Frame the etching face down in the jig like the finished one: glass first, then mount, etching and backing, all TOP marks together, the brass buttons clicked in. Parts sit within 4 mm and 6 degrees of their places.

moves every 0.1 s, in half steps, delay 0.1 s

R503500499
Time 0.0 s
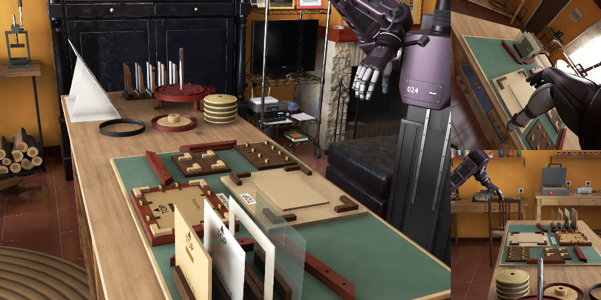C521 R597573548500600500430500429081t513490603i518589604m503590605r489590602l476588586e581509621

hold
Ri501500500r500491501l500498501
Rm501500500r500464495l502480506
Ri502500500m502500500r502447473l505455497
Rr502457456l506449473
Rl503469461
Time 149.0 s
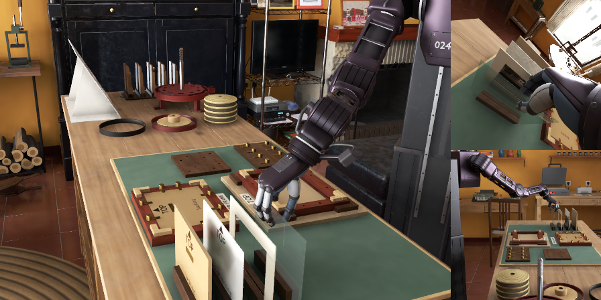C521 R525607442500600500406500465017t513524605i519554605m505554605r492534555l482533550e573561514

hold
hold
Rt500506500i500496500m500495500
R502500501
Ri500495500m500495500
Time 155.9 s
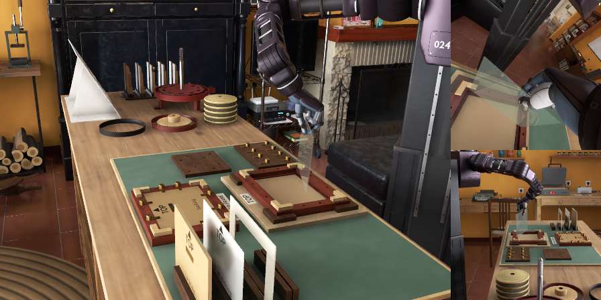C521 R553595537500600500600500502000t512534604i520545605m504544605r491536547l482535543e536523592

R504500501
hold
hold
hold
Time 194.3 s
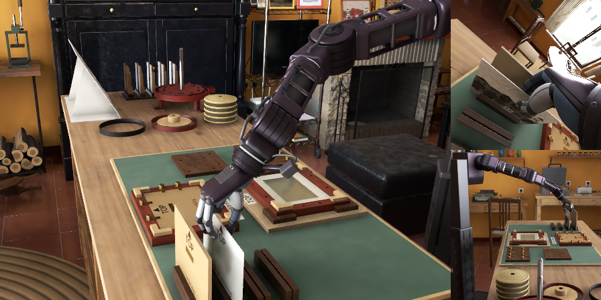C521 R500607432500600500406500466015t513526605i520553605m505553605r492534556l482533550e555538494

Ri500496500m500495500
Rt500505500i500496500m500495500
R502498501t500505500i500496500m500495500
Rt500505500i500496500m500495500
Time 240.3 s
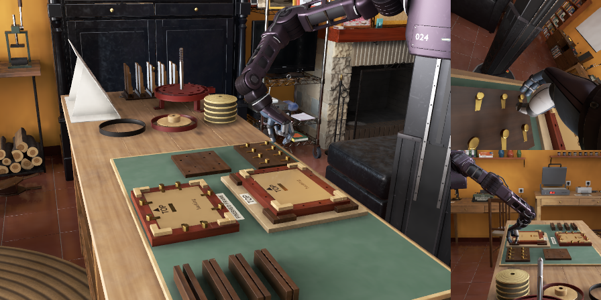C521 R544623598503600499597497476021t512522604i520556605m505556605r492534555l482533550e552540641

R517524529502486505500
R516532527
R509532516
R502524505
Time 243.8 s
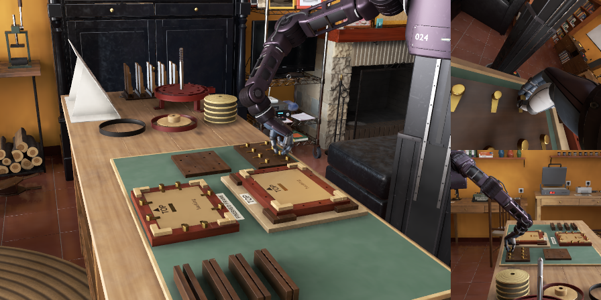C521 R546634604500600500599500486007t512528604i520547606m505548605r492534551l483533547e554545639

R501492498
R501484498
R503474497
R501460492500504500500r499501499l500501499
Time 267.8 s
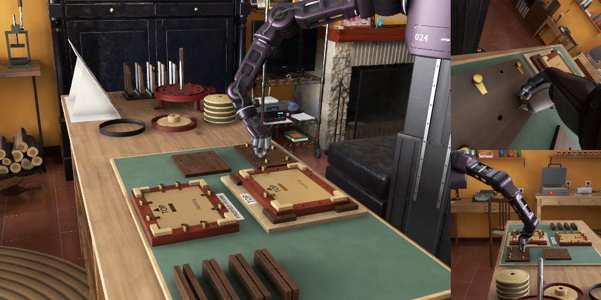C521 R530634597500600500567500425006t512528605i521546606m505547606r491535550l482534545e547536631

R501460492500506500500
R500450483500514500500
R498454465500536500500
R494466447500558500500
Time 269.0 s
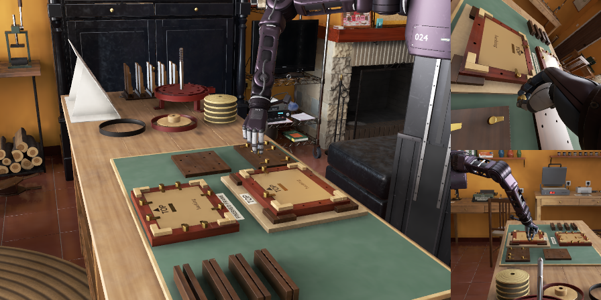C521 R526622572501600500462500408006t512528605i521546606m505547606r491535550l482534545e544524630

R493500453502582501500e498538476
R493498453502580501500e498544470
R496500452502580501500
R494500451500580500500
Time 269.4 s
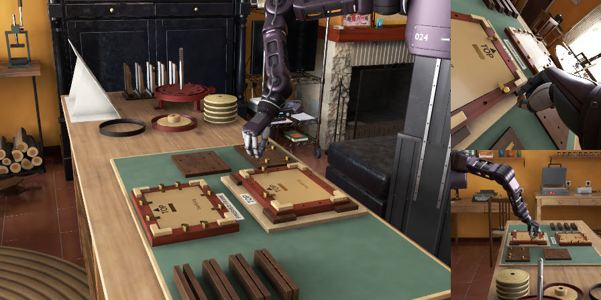C521 R524622562501600500418501442006t512528605i521546606m505547606r491535550l482534545e543532623

R493498449499582502500
R492498446501582503500e496528405
R492498444502582501500e500522394
R493498442502580501500e506514388
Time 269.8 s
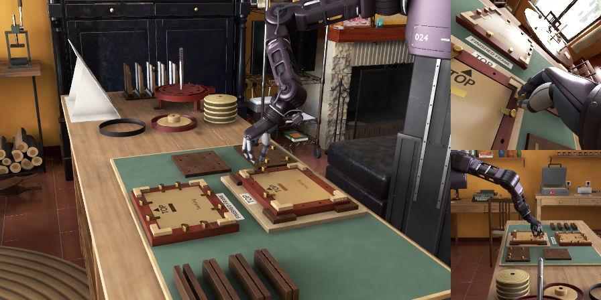C521 R523622552501600500400501495006t512528605i521546606m505547606r491535550l482534545e542538605

R493500442502576501500e512504383
R492500444501568503500e519498383
R493502449501560503500e525494390
R495504456502550501500e530498411
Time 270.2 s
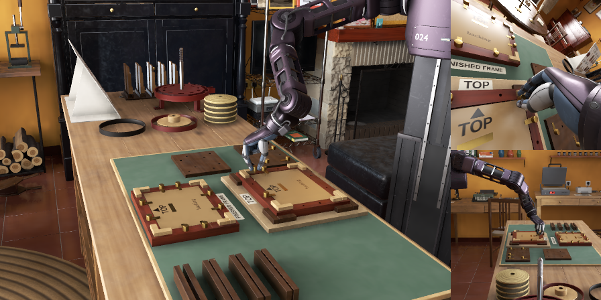C521 R521623541501600500410501544006t512528605i521546606m505547606r491535550l482534545e546538582

R496506469500536500500e526506433
R499510480500524500500e523510455
R501508490499512502500
hold
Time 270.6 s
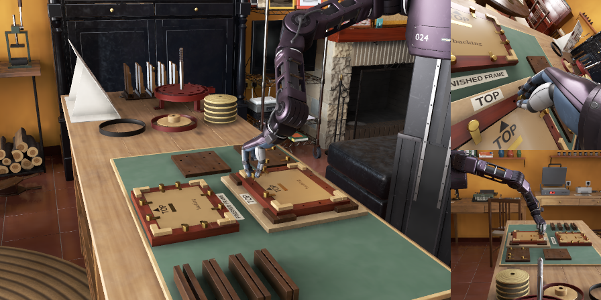C521 R520625535501600500424501565006t512528605i521546606m505547606r491535550l482534545e550539572

hold
R502498501500500500500
hold
hold
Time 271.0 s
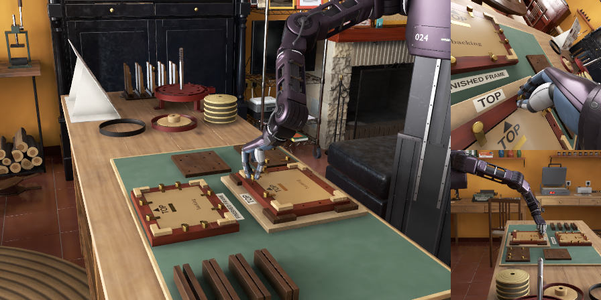C521 R520625535501600500424501565006t512528605i521546606m505547606r491535550l482534545e550539572

hold
hold
hold
R504498501
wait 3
R504500501500506500500
R504500501500514500500
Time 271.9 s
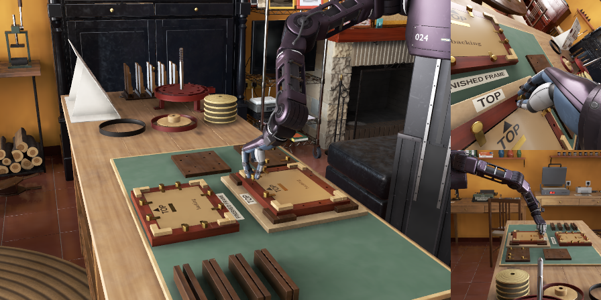C521 R520625535501600500425501566006t512528605i521546606m505547606r491535550l482534545e550539572

R506502502500522500500e510502478
R504502501499524502500
R504500501499518502500
R504502501502510501500
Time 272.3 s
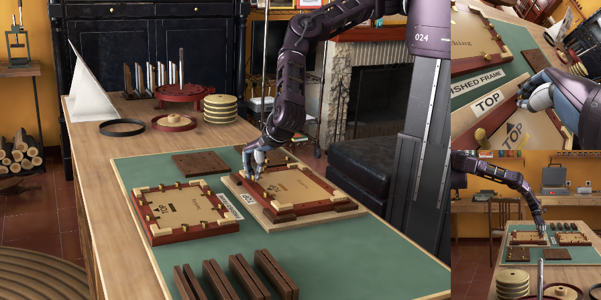C521 R521626535500600499435501576006t512528605i521546606m505547606r491535550l482534545e552540569

hold
R502502501500500500500
R504502499
R504506501
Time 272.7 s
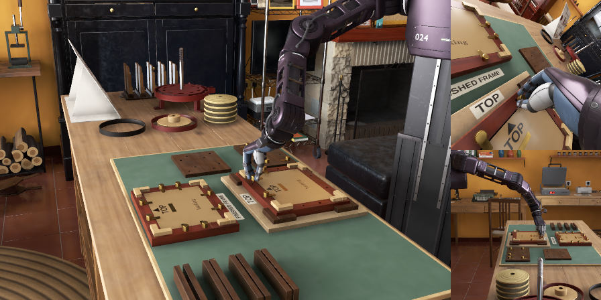C521 R521626535500600500436500577006t512528605i521546606m505547606r491535550l482534545e553541568

R503508499
R503508499
R503508499
R502498501t500508497i498494497m501496498r500501499
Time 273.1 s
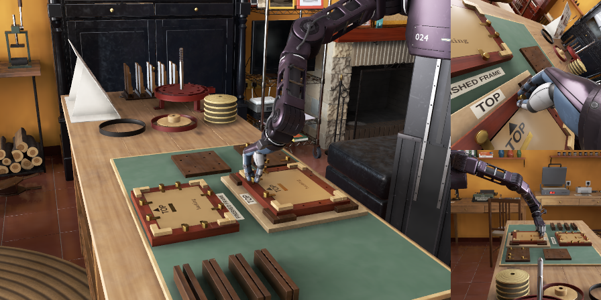C521 R520627535500600500436500577006t512528605i521546606m505547605r491535550l482534545e554542568

hold
hold
hold
Rt502509498i499495499m499497499
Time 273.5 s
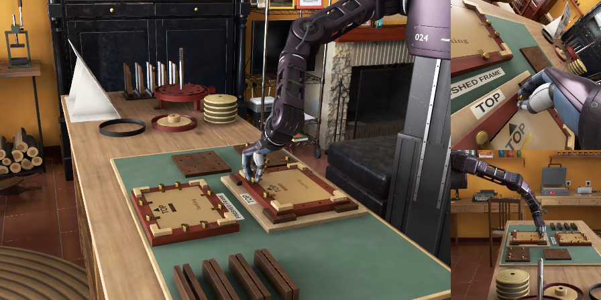C521 R520627535500600500436500577006t511527605i520545605m506547605r491536549l482534545e553542568

hold
R504496499
R504492501
R503492499
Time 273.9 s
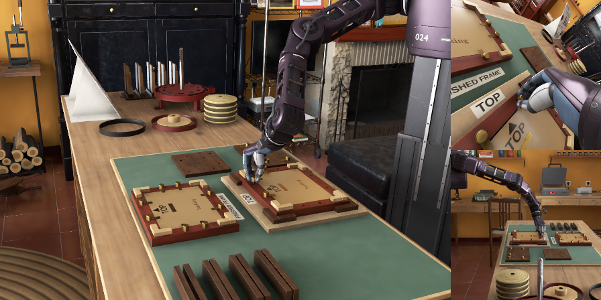C521 R521627535500600500436500577006t512528605i521546606m505547606r491536549l482534545e553541568

R501494498500498500500
R499498496500496500500
R501500498
R503504499
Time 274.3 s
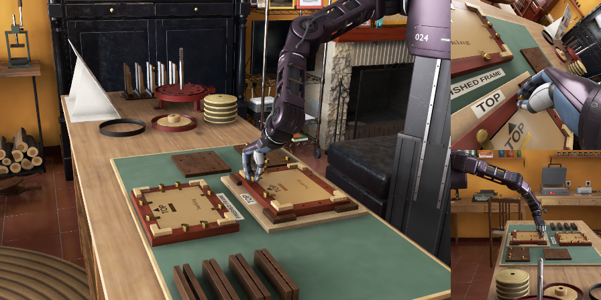C521 R520626535500600500434500576006t512528605i521546606m505547606r491536549l482534545e553541568

R502506501
R503508499
R503508499
R504508499
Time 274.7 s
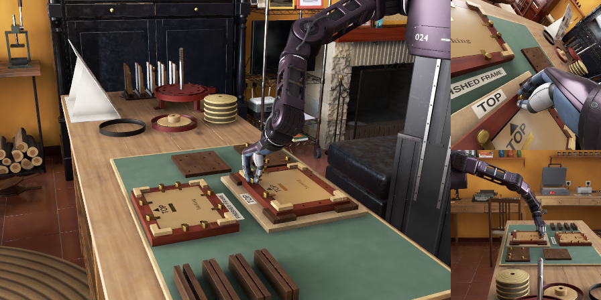C521 R520628535500600500435500576006t512528605i521546606m505547606r491536549l482534545e554543568

R504506499m500496498
R503504499
hold
R503498499
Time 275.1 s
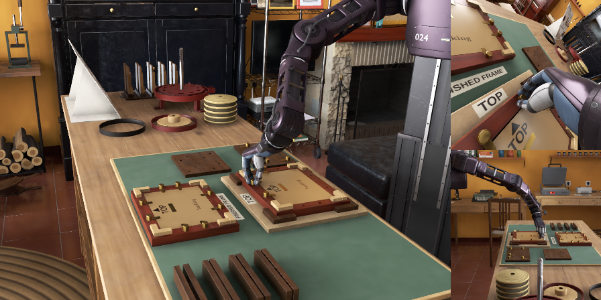C521 R520629535500600500435500576006t512528605i521546606m505547606r491536549l482534545e555544567

hold
hold
hold
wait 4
R503496499
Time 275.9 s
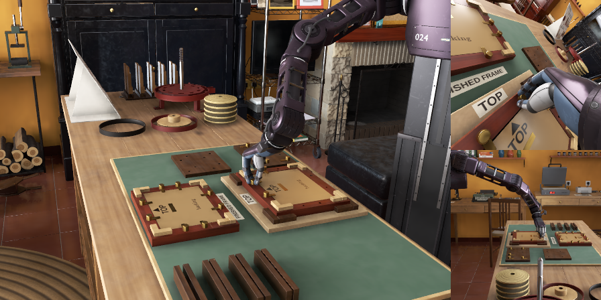C521 R520629535500600500434500576006t512528605i521546606m505547606r491536549l482534545e554543567

hold
R503498499
R503502499
hold
R503502499
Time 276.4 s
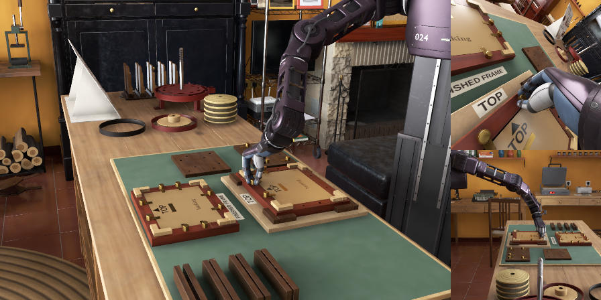C521 R520629535500600500435500576006t511528605i521546606m505547606r491536549l482534545e555544567

Rt503508498
hold
hold
R503500499
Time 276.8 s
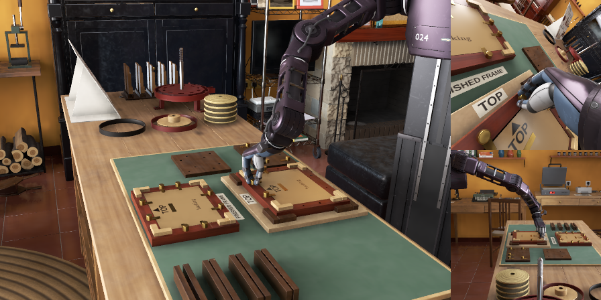C521 R520629535500600500435500576006t512528605i521546606m505547606r491536549l482534545e555544567

R503496499
R503492499500498500500
R504488499500496500500
R504486499500494500500
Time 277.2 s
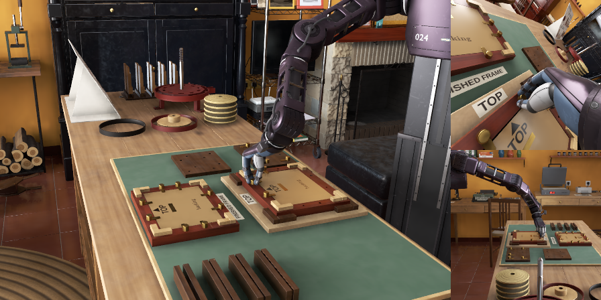C521 R520628535500600500434501575006t512528605i521546606m505547606r491536549l482534545e554543568

hold
hold
R504502501
R502508501
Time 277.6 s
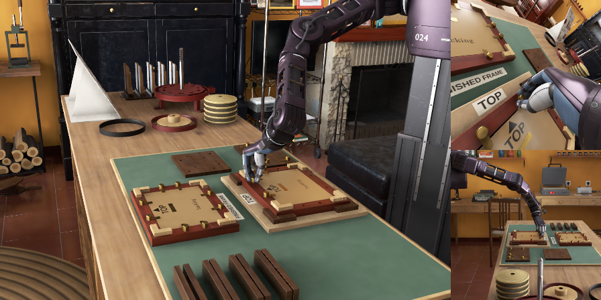C521 R521627535500600500432501573006t513528605i521546606m505547605r491536549l482534545e553542569

R502510501
R504498501
hold
hold
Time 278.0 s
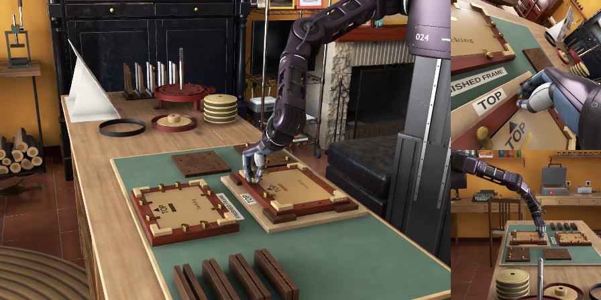C521 R521627535500600500432501573006t513528605i521546606m505547605r491536549l482534545e553542569

hold
hold
hold
R502498501
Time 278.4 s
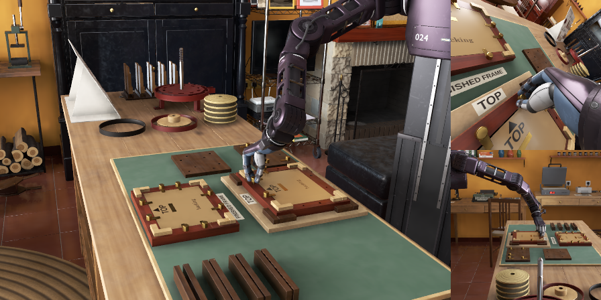C521 R521627535501600500432501573006t513528605i521546606m505547605r491536549l482534545e553542569

R502494501t500508498i498494498
R502492501500498500500
R501494498499492502500
R501500498499488502500
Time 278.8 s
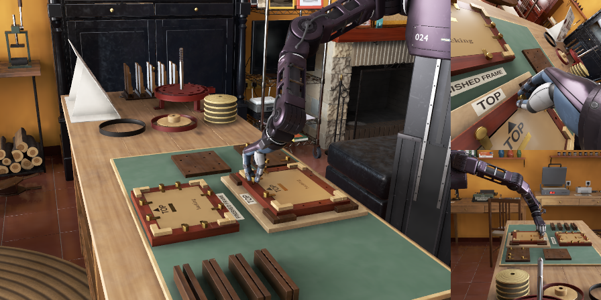C521 R520626535501600500432501573006t512527605i520546606m505547605r491536549l482534545e552541569

R501506498
R502508501
R503508499
R504508499
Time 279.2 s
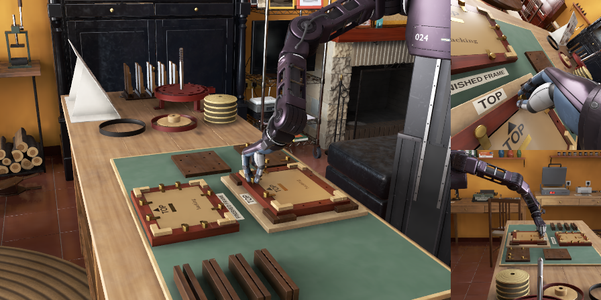C521 R520628535500600499428500570006t512527605i520546606m505547605r491536549l482534545e553542569

R504508499
hold
R503502499
hold
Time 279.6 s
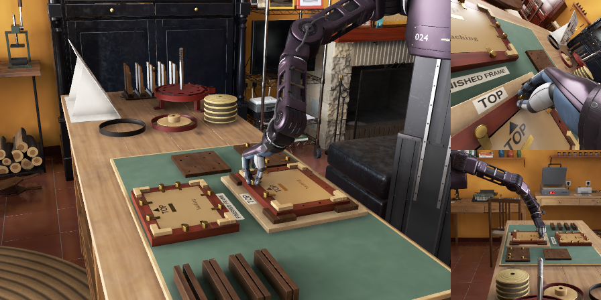C521 R520629535500600499428500570006t512528605i520546606m505547605r491536549l482534545e553543569

R503498499
hold
hold
hold
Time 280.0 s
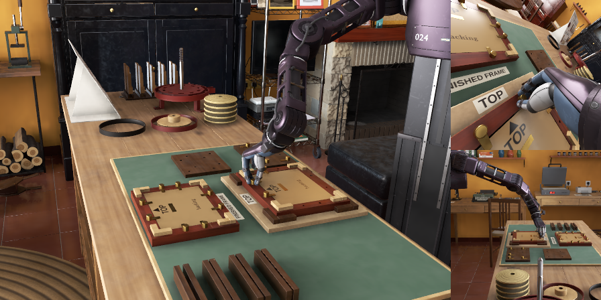C521 R520629535500600499428500570006t512528605i520546606m505547605r491536549l482534545e553543569

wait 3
R503496499
R503492499
R504490499500504500500
R507488498500510500500
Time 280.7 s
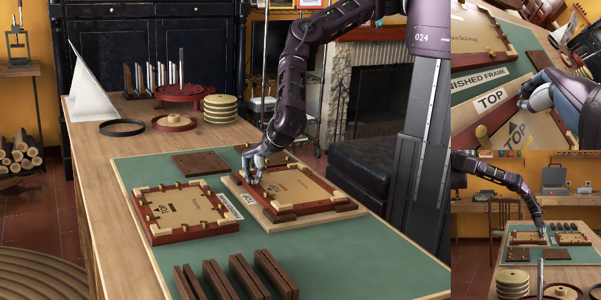C521 R520628535500600499429500570006t512528605i520546606m505547605r491536549l482534545e553542569

R509488499498516499500
R508488501497514501500e498490495
R506494502e498490493
R502500501e502494488
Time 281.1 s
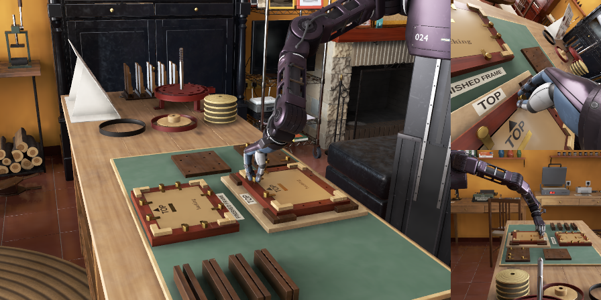C521 R521626535499600498435501576006t512527605i520546606m505547605r491536549l482534545e553541568

R502502501e502500494
R502504501
R504506501
R503508499
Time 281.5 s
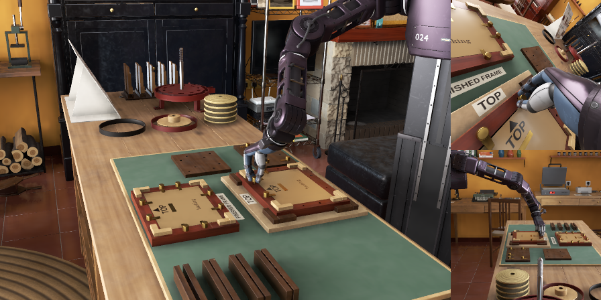C521 R521627535499600498435501576006t512527605i520546606m505547605r491536549l482534545e553541568

R502498501
hold
hold
R503500499
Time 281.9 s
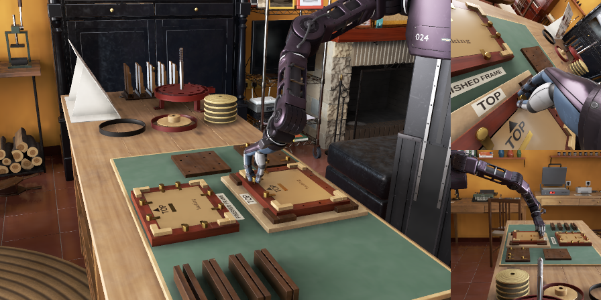C521 R521627535500600498435501576006t512527605i520546606m505547605r491536549l482534545e553541568

hold
hold
hold
R503496499
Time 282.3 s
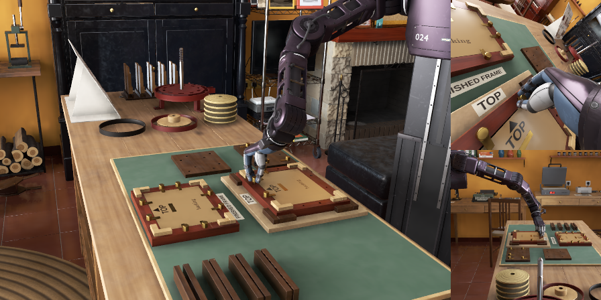C521 R521627535500600498435501576006t512527605i520546606m505547605r491536549l482534545e553541568

R503492499
R502492501502496501500
R500496500503490499500
R500500500503490499500
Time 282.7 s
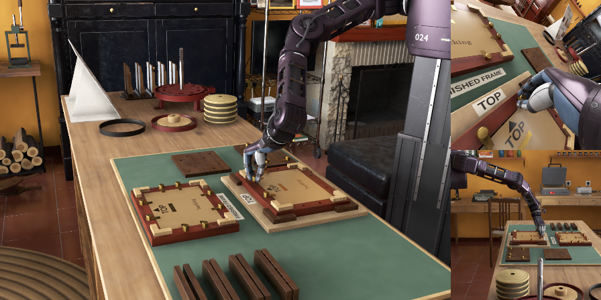C521 R521626535500600499432501574006t512527605i520546606m505547605r491536549l482534545e553540568

R500502500
R502504501
R502506501
R503508499
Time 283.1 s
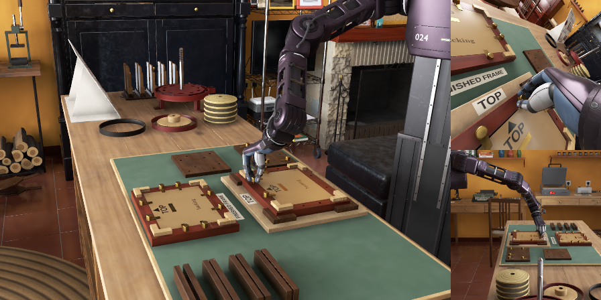C521 R520627535500600500431500572006t512527605i520546606m505547605r491536549l482534545e553541568

R503510499500498500500
R502498501500500500500
hold
R503498499
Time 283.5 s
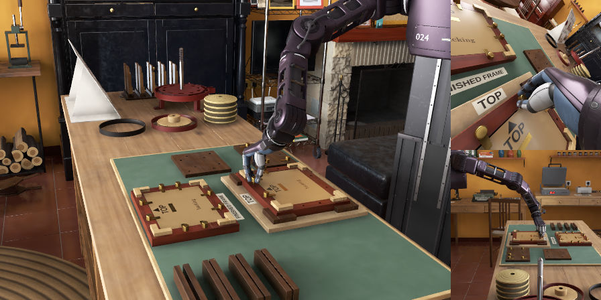C521 R520627535500600500431500572006t512527605i520545606m505547605r491536549l482534545e553541568

hold
hold
hold
R503496499500498500500
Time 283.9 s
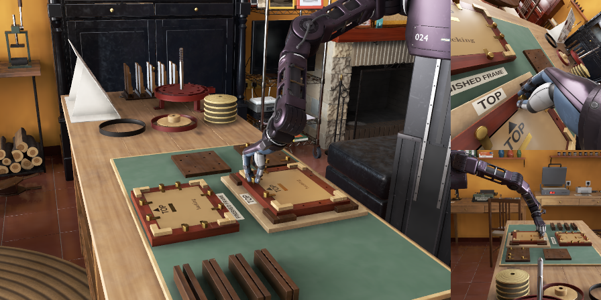C521 R521627535500600500431500572006t512527605i520545606m505547605r491536549l482534545e553541568

R503492499
R502492501500502500500
R504498499500508500500
R504504499500510500500
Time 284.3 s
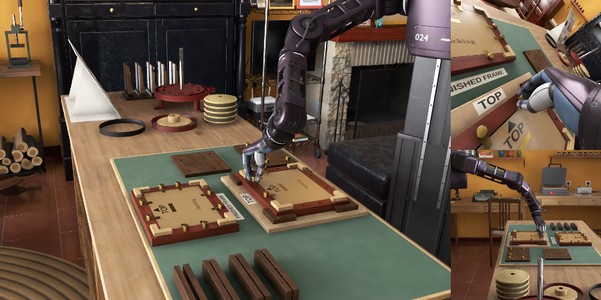C521 R521627535500600500432500573006t512527605i520545606m505547605r491536549l482534545e553540568

R503508499
R503508499
R502508501
R504498501m500498499
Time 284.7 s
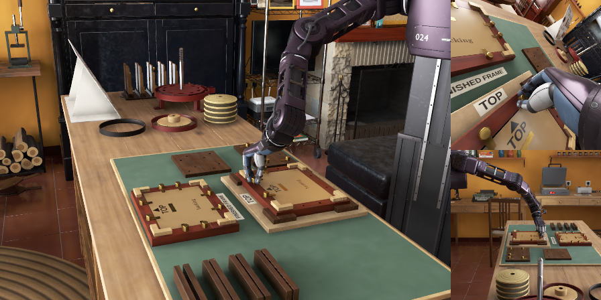C521 R521628534500600500434500575006t512527605i520545606m505547605r491536549l482534545e554542567

hold
hold
hold
hold
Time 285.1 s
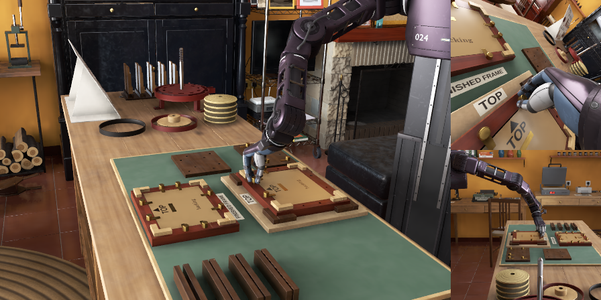C521 R521627534500600500434501575006t512527605i520545606m505547605r491536549l482534545e554542567

hold
R502498501
R502494501t501507498i499496498
R500492500499498502500r500499501
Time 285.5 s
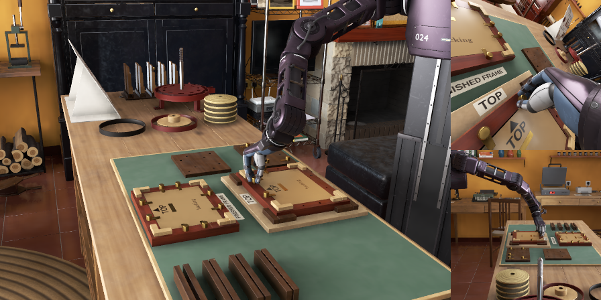C521 R521627535500600500434500575007t512527605i520545606m505547605r491536549l482534545e554541567

R497492501499494502500l500500501
R497494501500490500500
R499498502
R502502501
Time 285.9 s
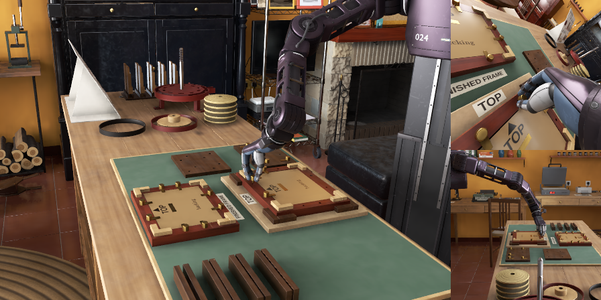C521 R520626535500600500430500572007t512527605i520546605m505547605r491535550l482534545e552540569

R502506501
R503508499
R503508499
R503508499
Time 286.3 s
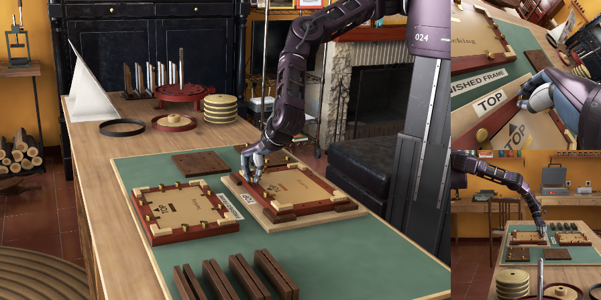C521 R520628535500600500430500572006t512527605i520545605m505547605r491535550l482534546e553542568

R502498501t502508498
hold
hold
hold
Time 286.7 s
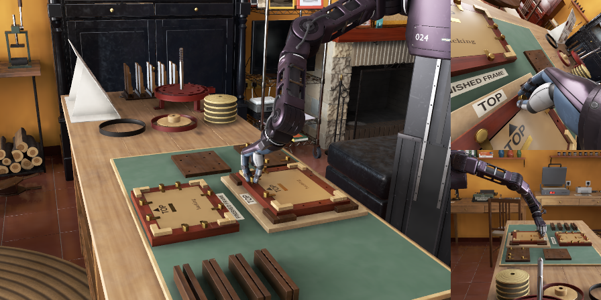C521 R519628535500600500430501572007t512527605i520545605m505547605r491535550l482534546e553541568

R504498499
hold
R504498499
R504494499t501507499
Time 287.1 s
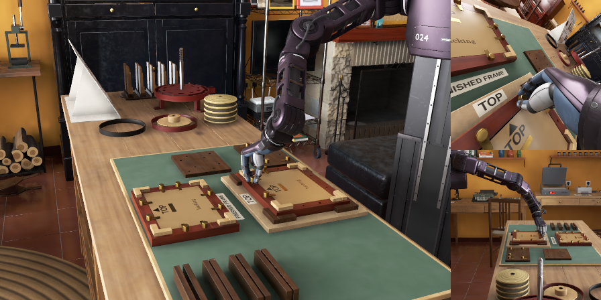C521 R520627535500600500430500572007t512527605i520546605m505547605r491535550l482534546e553541568

R504492499
R508492501500496500500t501507498
R512494502500492500500
R510496501
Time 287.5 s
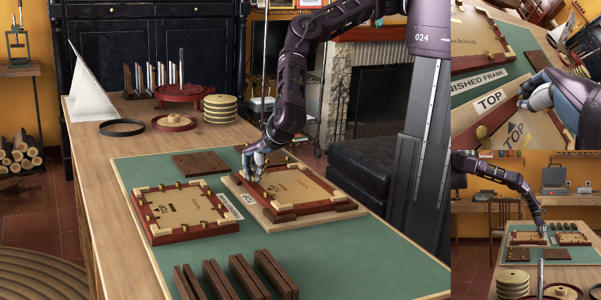C521 R521626535500600500429501570007t512527605i520546605m505547605r491535550l482534546e552540569

R506500500
hold
R503502499
R503504499
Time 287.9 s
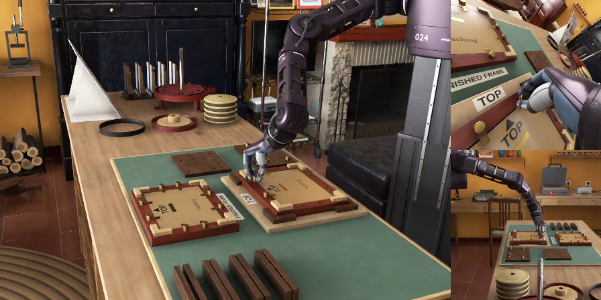C521 R521627535500600500428501569007t512527605i520546605m505547605r491535550l482534546e552540569

R503508499
R504508499
R504508501
R502498501t501508498
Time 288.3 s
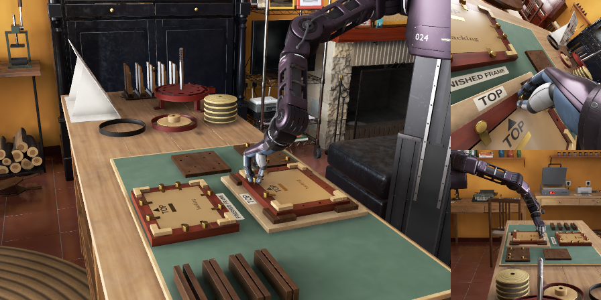C521 R521628535500600500428500569006t512527605i520545605m505547605r491535550l482534546e553541569

hold
hold
hold
hold
